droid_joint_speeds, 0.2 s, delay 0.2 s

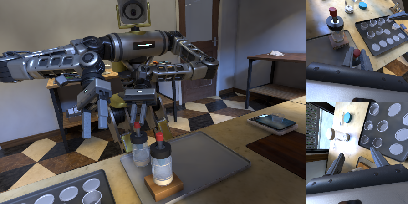R joints 51 82 -57 134 -141 81 129, 432 -368 215, 63 -31 -71, -77 -36 -53, 72. L joints 67 -4 -94 105 19 -73 -109, 368 -211 164, 57 -55 -61, -69 -72 0, 20. Torso joints 390. Base. Camera 890 -473 429, -80 51 -33, 56 83 -8

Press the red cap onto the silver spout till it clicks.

[0.00, 0.00, 0.00, 0.00, 0.00, 0.00, 0.00, 0.34, -0.01, 0.00, -0.01, -0.01, -0.01, 0.01, 0.00, 1.00, 0.000, 0.000, 0.000, 0.00]
